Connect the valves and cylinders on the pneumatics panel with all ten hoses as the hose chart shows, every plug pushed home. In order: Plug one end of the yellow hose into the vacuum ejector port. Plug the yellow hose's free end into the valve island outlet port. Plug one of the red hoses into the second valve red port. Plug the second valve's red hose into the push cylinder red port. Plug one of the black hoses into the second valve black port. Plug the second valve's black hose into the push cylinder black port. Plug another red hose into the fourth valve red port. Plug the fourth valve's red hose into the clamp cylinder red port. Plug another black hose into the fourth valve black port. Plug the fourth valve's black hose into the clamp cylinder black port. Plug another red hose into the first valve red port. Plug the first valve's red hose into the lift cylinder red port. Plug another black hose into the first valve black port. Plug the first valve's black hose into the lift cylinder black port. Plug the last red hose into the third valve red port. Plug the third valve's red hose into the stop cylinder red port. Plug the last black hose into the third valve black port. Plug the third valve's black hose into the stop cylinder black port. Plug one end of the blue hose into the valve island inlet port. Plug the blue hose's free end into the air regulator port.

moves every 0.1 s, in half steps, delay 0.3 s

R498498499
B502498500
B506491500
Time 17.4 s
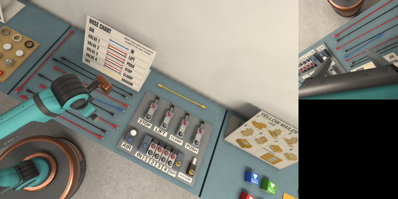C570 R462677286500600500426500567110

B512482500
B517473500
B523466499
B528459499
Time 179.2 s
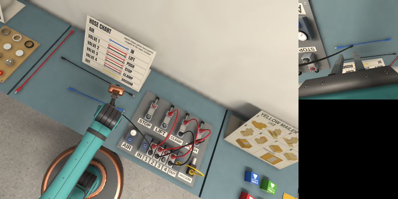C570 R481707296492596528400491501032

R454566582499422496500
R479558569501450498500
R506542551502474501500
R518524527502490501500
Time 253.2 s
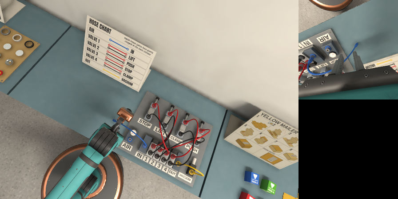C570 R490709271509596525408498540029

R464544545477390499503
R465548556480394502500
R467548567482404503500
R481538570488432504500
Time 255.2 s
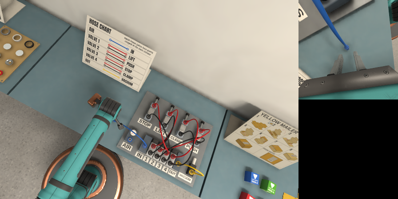C570 R485732289497600502439500421032

R501502496
hold
R499498497500500500467
R498498499
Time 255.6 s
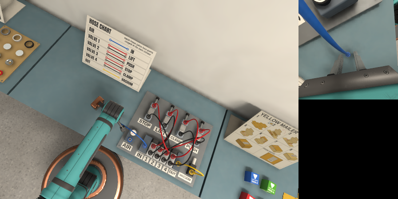C570 R488737287498600502439500421032

hold
hold
hold
hold
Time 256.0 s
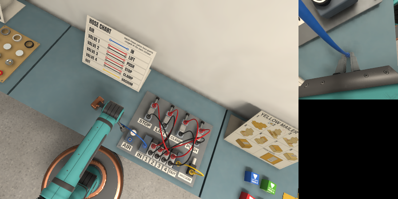C570 R488737287498600501439500421013

R501476498
R504454495
R511428487
R521416475497498495500
R532416462487492477500
R538428447478486459500
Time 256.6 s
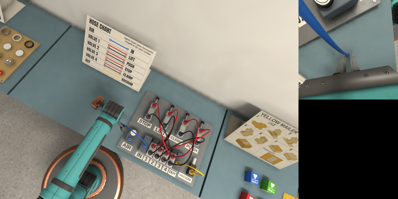C570 R488733287498600502439500421013

R544446439469480448500
R549460434466478444500
R552470431465480446500
R556478428468484451500
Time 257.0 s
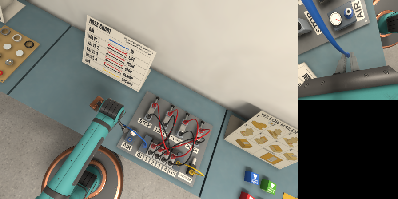C570 R493719281510599495443502418013

R557490428479490468500
R555504436
R542518455
R526526473498500499500
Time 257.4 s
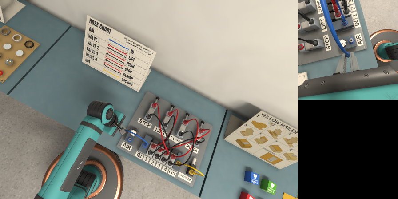C570 R503713269543588479454501411012

R512520489
R504510495
hold
hold
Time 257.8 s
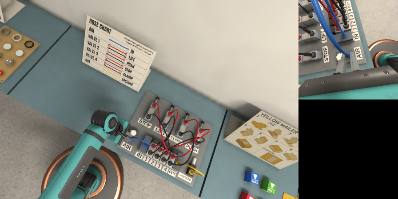C570 R512716259549584476456500410013

hold
R498510499
R498522499
R499528497
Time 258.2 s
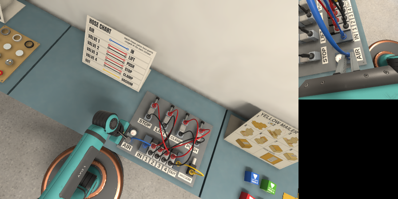C570 R512717259549584476456500410013

R499524497
R499518497
R498512499
R499508497500500500500
